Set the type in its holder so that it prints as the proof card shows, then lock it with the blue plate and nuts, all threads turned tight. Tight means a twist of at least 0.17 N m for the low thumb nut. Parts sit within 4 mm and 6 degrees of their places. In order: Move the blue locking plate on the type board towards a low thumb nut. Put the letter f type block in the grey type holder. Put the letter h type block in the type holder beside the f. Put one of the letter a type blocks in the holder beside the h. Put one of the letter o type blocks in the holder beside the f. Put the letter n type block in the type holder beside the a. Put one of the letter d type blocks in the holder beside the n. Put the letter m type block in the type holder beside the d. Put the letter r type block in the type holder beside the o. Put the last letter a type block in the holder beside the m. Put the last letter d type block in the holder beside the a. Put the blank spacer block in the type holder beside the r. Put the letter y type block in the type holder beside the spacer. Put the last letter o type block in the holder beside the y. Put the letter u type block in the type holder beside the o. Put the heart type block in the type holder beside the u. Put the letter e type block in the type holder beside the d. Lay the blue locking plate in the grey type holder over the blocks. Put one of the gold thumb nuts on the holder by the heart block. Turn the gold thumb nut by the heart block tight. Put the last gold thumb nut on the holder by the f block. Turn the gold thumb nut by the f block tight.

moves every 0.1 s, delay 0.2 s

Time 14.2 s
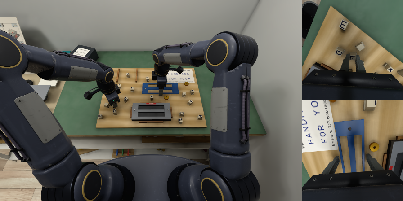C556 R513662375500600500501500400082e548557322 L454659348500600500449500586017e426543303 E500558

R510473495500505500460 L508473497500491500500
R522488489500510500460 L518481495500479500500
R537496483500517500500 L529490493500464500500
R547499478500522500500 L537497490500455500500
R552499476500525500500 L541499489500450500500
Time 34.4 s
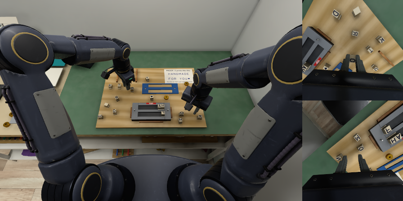C556 R549650334500600500412499548033e558530286 L472648365500600500442500581017e434547311 E500558

R512511496500490499500 L547500460499522500500
L548500459499522500500
L543499462500520500500
R499499500500500500500 L535499468500517499500
L525500476500513499500
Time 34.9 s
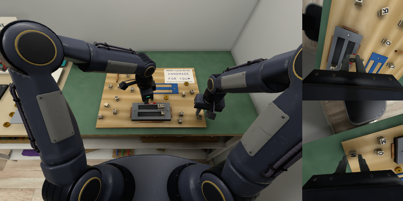C556 R560654331500600500402500519033e565531286 L496648344500600500479500598017e443544309 E500558

L517502484500509500500
L510507491500505500500
L504515495
L500515498
L499509499
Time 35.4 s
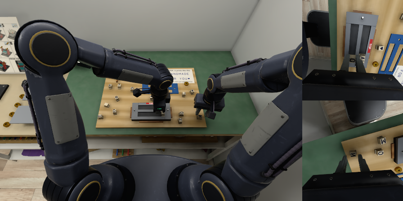C556 R560654331500600500402500519033e565531287 L508649334500600500499500600017e450544310 E500558

hold
hold
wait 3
R499499499 L498499500
hold
hold
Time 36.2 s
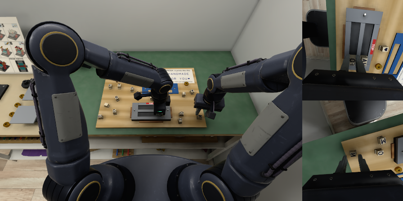C556 R560654331500600500402500519033e565531286 L508654333500600500500500600017e452545312 E500558

hold
R498507499500499500500 L501501499
R497513499500498500500 L502503498500501500500
R498514498500498500500 L502505499
R499510499 L501506499
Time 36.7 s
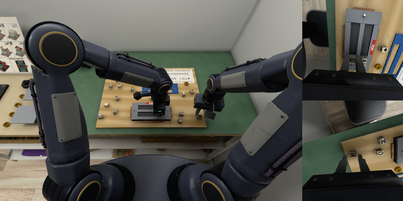C556 R559655331500600500402500518033e564531287 L508654334500600500500500600017e452545312 E500558

R500505499 L501505499
L501503499
L501501499
hold
L500500499
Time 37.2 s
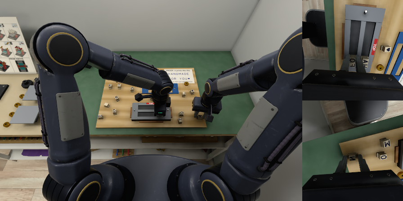C556 R559660331500600500401500516033e563533292 L509656333500600500500500600017e454546313 E500558

hold
R499499499500500500467 L500500499500500500513
hold
hold
hold
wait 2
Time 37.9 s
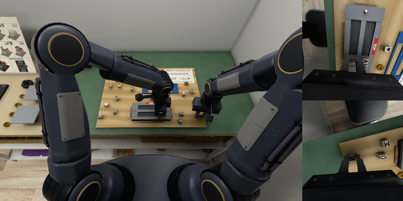C556 R559659331500600500401500516018e563533292 L509656333500600500500500600022e454547313 E500558

R500497499 L499498499
R500486499 L499491499
R499475499500499500500 L498483500
R493473500500494500500 L494483505500500500503
R485477502500486500500 L488487512500501500500
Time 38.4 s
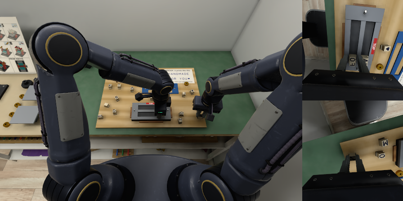C556 R559656331500600500401500516017e564532289 L509654333500600500500500600030e453546312 E500558

R470487506500474500500 L476494525500502500500
R457495509500463500500 L465497537500502500500
R450500510500455499500 L458500543500503500500
R447500511500452500500 L456500546501503500500e471513509
R447499510500452500500 L457500545501503500500e473514509
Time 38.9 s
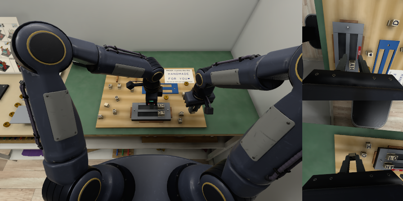C556 R546648334500600500403500474017e563530285 L498650345500600500503500600033e445546312 E500558

R447499510500452500500 L458499544500503500500
R448500510500453501500 L464500538500503500500
R449500510500455501500 L471502530
R456500508500460501500 L480507520501501500500
R465499506500468500500 L488511512
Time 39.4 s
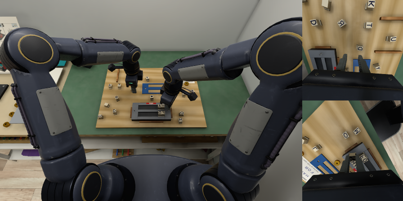C556 R519649340500600500457500410017e555534296 L478650367500600500509500600033e433552316 E500558

R477501504500478500500 L495509505
R485503502501486500500
R493511501501494501500
R498516500
R501513499500500500500
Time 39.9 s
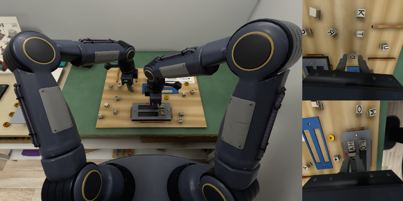C556 R505650343501600500500500400017e549539303 L474654372501600500509500600033e431556319 E500558

R501504499500500500500
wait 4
L501499499
hold
R500500499
hold
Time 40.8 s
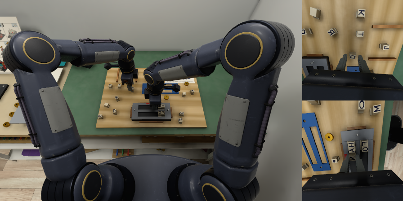C556 R505654343500600500500500400017e547541306 L474654372500600500509500600033e431556319 E500558

hold
R502500499 L500507499500501500500
R504501499 L500513500
R504504499 L500514500
R502506499 L500509500
R501506499 L500505499
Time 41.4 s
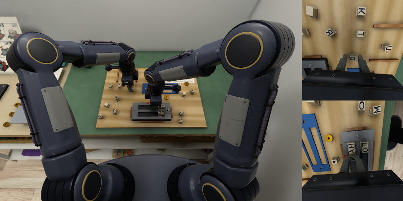C556 R505654343500600500500500400017e548541306 L474657372500600500510500599033e431557320 E500558

R502503499
hold
hold
hold
R501500499500500500513 L501499499500500500467
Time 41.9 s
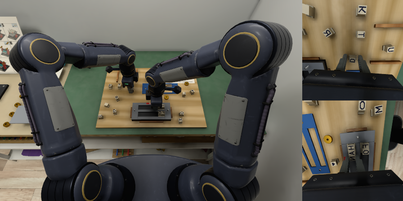C556 R506656343500600500500500400017e547541307 L474659372500600500510500600033e432558321 E500558

hold
hold
L500499499
hold
hold
R500495499
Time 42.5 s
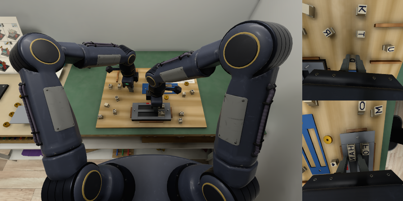C556 R506657343500600500500500400030e547542307 L474659372501600500510500600017e432558321 E500558

R500487499
R503483498500499500503 L500492499
R509485494 L500480499
R519491487500498500500 L504472496
R531495480500497500500 L509473490500499501500
R541499474500497500500 L518481479500498501500
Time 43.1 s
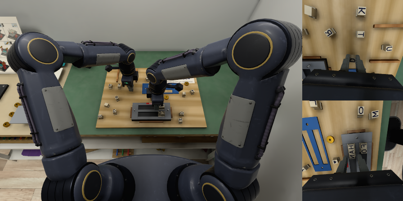C556 R507651342500600500501500400030e550539303 L474656372501600500510500600017e431557320 E500558

R545500472500496500500 L529491467500497500500
R541500474500496500500 L538497458500496500500
R535500478500497499500 L542499455500496500500
R526504483500498499500 L539500457499496500500
R517510488 L532500463499497499500
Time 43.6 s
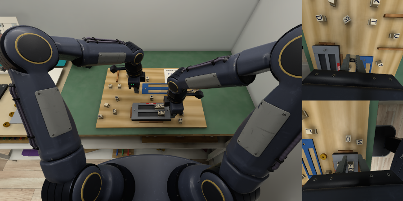C556 R526650330500600500507500400033e563534293 L485648360500600501506499600017e436549314 E500558

R508511494500499500500 L523500473500497499500
R503506497 L515501482
L508506490
L503515495
L500516498
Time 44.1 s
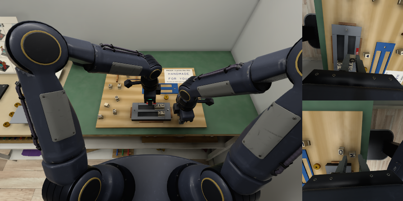C556 R534654325500600500509500400033e567533290 L499648344500600501500499600017e444545311 E500558

L500509499
L500501499500500500500
hold
hold
R499507500 L501500499
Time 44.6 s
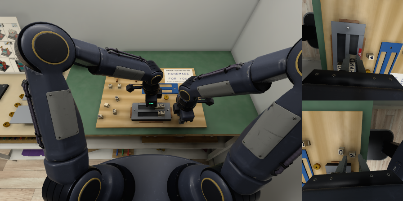C556 R534654325500600500509500400033e567533290 L500654343500600500500500600017e446547313 E500558

R499514500 L503502499
R499515500 L503505500
R499509499500501500500 L501506500
R500504499e494501504 L501505499
R500501499500500500500 L502503499
hold
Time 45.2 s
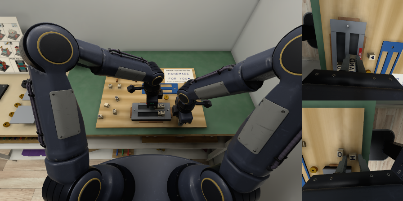C556 R534659325500600500509500400033e564535295 L501655343500600500500500600017e447548314 E500558

hold
hold
R500499499500500500467 L500500499500500500513
hold
hold
hold
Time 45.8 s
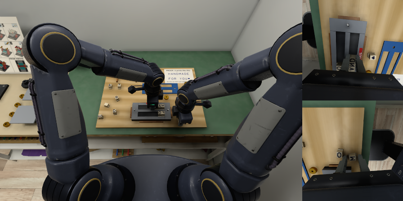C556 R534660326500600500509500400033e563535295 L502656343500600500500500600017e448548315 E500558

hold
hold
L500494499
L500486499
R500493499 L496482500500499500503
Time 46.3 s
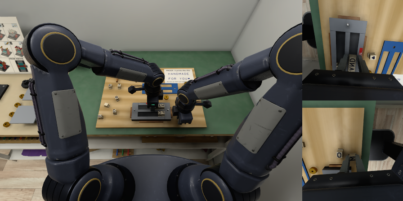C556 R534660325500600500509500400017e563535295 L502656343500600500500500600030e448548315 E500558

R499480499 L489485502500496500500
R495472501 L476491506500492500500
R488474504500501500500 L461495511500487500500
R475482511500502500500 L449498514500484500500
R459492519500503500500 L444500515500482500500
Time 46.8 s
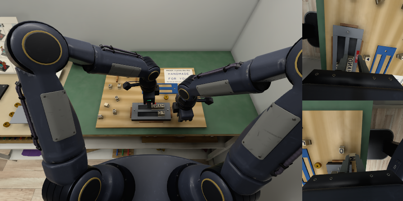C556 R533652326500600500509500400017e566533290 L495650345500600500492500600033e443545311 E500558

R447498524500503500500 L443500516500481500500
R442500526500504500500 L442500517500481500500
R446499524500504500500 L448500515500483500500e476501492
R454500520 L456500511500486501500e481502494
R466500514501502501500 L468503508500489501500
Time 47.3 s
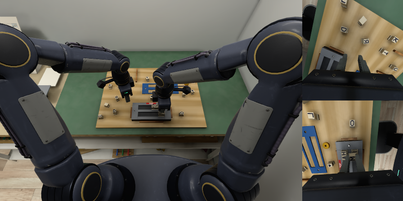C556 R510649337501600500503500400017e555535298 L467650353501600500461500592033e430543305 E500558

R478501509 L480510505500493501500
R489506505 L490511503
R496515502 L496506501501499500500
R500516500
R501509499
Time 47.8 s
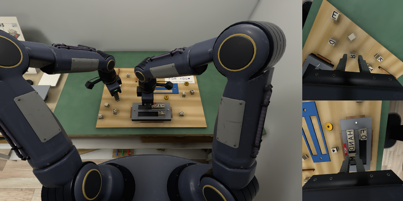C556 R497651343500600500501500400017e544540305 L455654357500600500449500586033e424545305 E500558

hold
L501500499
hold
hold
hold
R501499499
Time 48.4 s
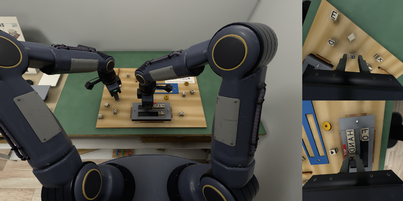C556 R497654343500600500500500400017e542542307 L455654357500600500449500586033e424545305 E500558

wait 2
R501500499
hold
L500500499
R502500498500501500500 L501506499500499500500
R504501498 L501512499
R503504499 L501513499500499500500
R502506500 L500509499
R502506499 L500504499
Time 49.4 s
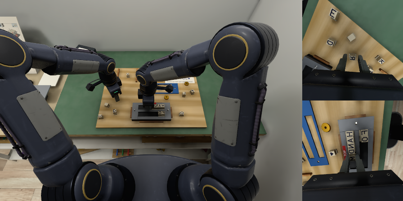C556 R498655343500600500500500400017e542542307 L455657357500600500448500585033e424546306 E500558

R503504499
R502501499
hold
hold
R501500499500500500513 L501500499500500500467
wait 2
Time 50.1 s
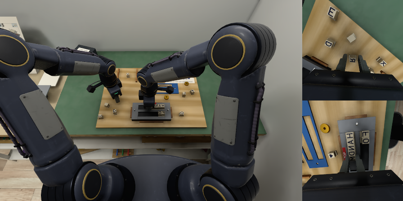C556 R498657343500600500500500400017e542543308 L455659357500600500447500585033e425547308 E500558

hold
R501500499
hold
hold
hold
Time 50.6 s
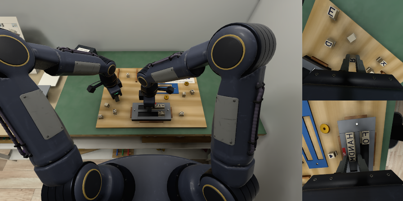C556 R498657343500600500500500400030e542543308 L455659357500600500447500585017e425547308 E500558

R500495499
R500487499
R503482500500503500503
R507485502500509500500
R515491506500520500500 L500492499
R524496510500533500500 L500479500
R532498513500543500500 L504471498500501500500
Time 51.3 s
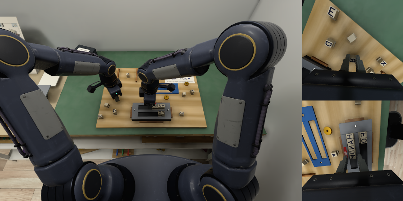C556 R500651343500600500494500400030e545541305 L455659357500600500447500585017e425547308 E500558

R535499514500547500500 L512473494500503500500
R536499514500548500500 L525482488500508500500
R535499514500549500500 L542491480500513500500
R535500515500549500500 L553497474500517501500
R536500515500548499500 L558499472500518500500
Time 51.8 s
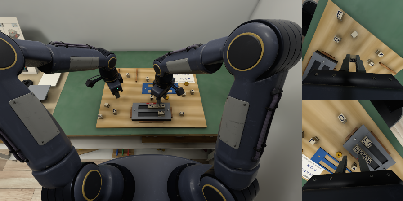C556 R515650350500600500429500430033e548538303 L460648355501600500452500588017e425542302 E500558

R537499515500549499500 L560500471500519500500
R535499514500548500500 L559500471499519500500
R534499514501548500500e496502503 L554499474500518500500
R535500514501549500500 L546499478500515499500
R534499514500549499500 L534500483500510499500
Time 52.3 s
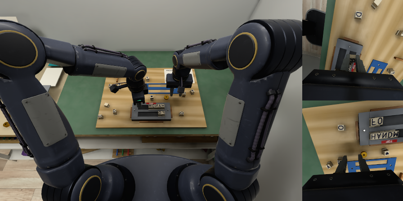C556 R533650358500600499400500509033e549538303 L488648341499600500482500598017e438541306 E500558

R535499514500548499500 L522502489500506499500
R533499514500545500500 L512507493500504500500
R526500511501537500500 L504514497
R520504508500528500500 L500515499
R513510505500519500500 L499509499
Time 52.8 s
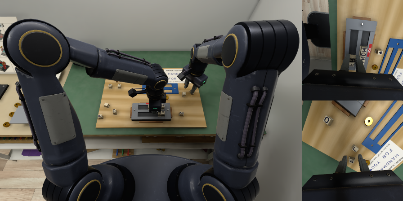C556 R551650366500600500442500582033e547541306 L504649333500600500500500600017e447543309 E500558

R507512502500510500500
hold
R500500499
hold
hold
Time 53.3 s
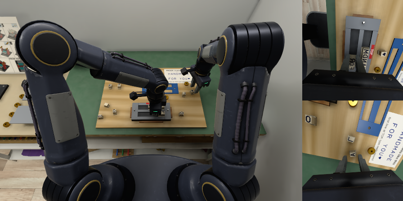C556 R557654368500600499469500595033e546544310 L504653333500600500500500600017e449544310 E500558

hold
hold
R498499499
hold
L499500500
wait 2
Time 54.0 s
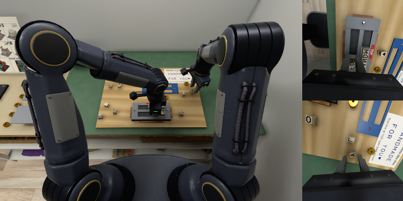C556 R557654368500600500469500595033e546544310 L504653333500600500500500600017e449544311 E500558

R500507500 L501500499
R500513500 L503501499
R500514500 L502504499
R500509499 L501506499
L501505499
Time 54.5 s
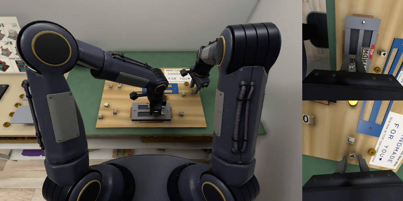C556 R557657368500600500469500595033e546545311 L505654333500600500500500600017e449545311 E500558

L502503499
hold
hold
hold
R499500499500500500467 L500500499500500500513
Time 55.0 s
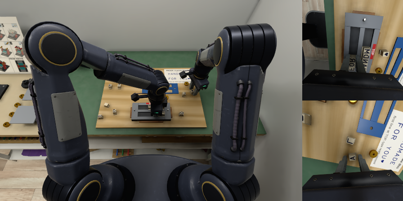C556 R557659368500600500469500595033e546546312 L505656333500600500500500600017e451546312 E500558

hold
hold
hold
hold
hold
hold
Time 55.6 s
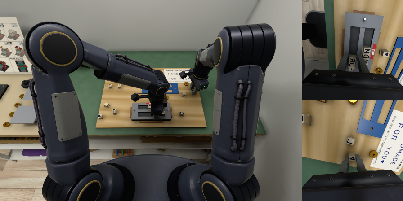C556 R556660368500600500469500595018e546546313 L506656333500600500500500600030e451546312 E500558

hold
R500492499 L499495499
R500479499 L499487499
R497471498501497500500 L496483499500500499503
R492472497500491500500 L489485500
R483482493500480499500 L475491501500498500500
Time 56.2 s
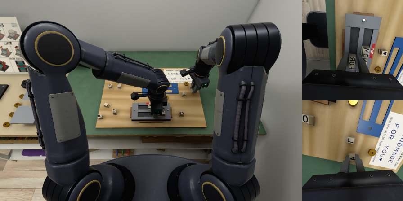C556 R557655368500600500469500595017e546545311 L505653333500600500500500600030e450545311 E500558

R473492489500467499500 L459496503500496500500
R465497485500457500500 L446499504500495500500
R461499484499452500500 L440500504500495500500
R461500484500451500500 L441500504500495500500
R461500484500451500500 L441500504500495501500
